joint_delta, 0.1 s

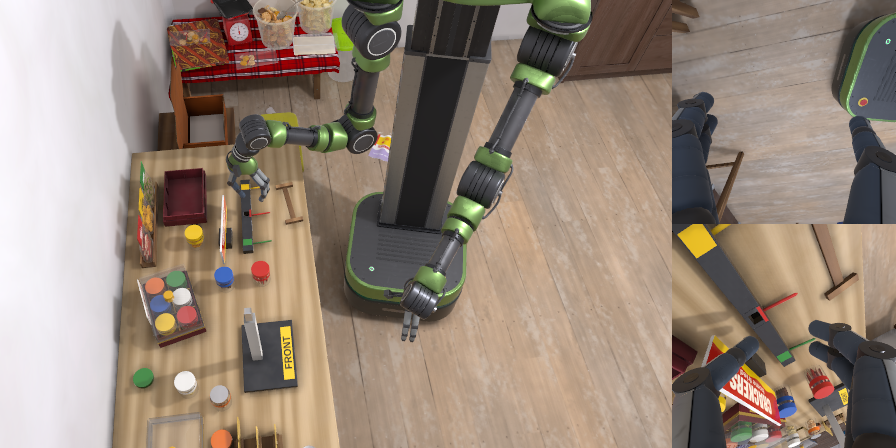R joints 57 -3 123 -10 -93 -140, 303 -524 109, 21 21 -96, 10 97 23, 49, tips 0 -34 146, 12 32 147, -12 32 147. L joints -23 42 35 16 -114 25, 566 -19 -13, 0 0 -100, -100 0 0, 126, tips 0 75 145, 12 -74 147, -12 -74 147. Torso joints 595. Base. Camera 1348 -169 1561, -56 -5 -83, -13 99 3

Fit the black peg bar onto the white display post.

R502477499484584382501t500500500i500500500m500500500 B500500500
